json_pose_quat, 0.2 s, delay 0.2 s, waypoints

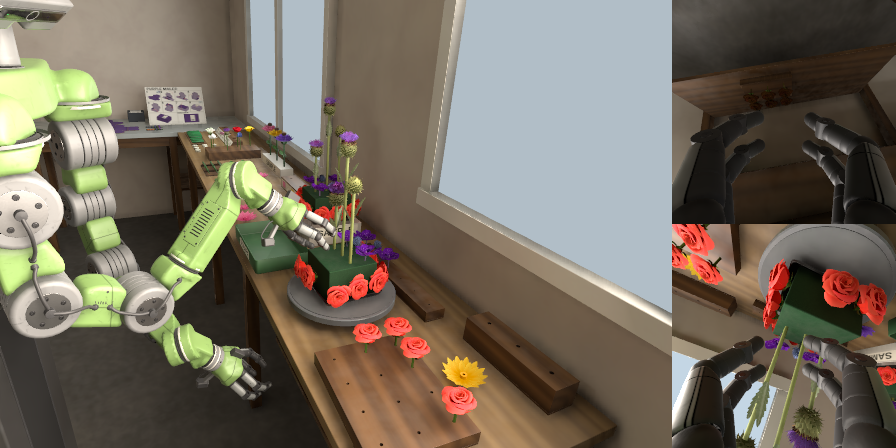R 608 30 1078, 75 12 -65, -42 84 -33, 43, tips 19 -30 146, 18 30 147, -18 30 146, -18 -30 146. L 448 -13 709, 69 20 -70, -10 98 18, 44, tips 19 30 146, 18 -30 147, -18 -30 147, -18 30 146. Base. Camera 392 -894 1530, 24 88 -40, 97 -25 4
{"right": {"position": [0.608, 0.030, 1.078], "rotation": [0.411, -0.274, 0.867, -0.063], "gripper": 0.043, "thumb": [0.019, -0.030, 0.146], "index": [0.018, 0.030, 0.147], "middle": [-0.018, 0.030, 0.146], "ring": [-0.018, -0.030, 0.146]}, "left": {"position": [0.448, -0.013, 0.709], "rotation": [0.374, -0.012, 0.922, 0.104], "gripper": 0.044, "thumb": [0.019, 0.030, 0.146], "index": [0.018, -0.030, 0.147], "middle": [-0.018, -0.030, 0.147], "ring": [-0.018, 0.030, 0.146]}, "base": [0.000, 0.000, 0.000]}

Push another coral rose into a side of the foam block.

{"right": {"position": [0.633, -0.015, 1.101], "rotation": [0.405, -0.151, 0.902, 0.015], "index": [0.018, 0.029, 0.147]}, "left": {"position": [0.448, -0.014, 0.709], "rotation": [0.374, -0.011, 0.921, 0.105], "thumb": [0.019, 0.031, 0.146], "ring": [-0.018, 0.031, 0.146]}}
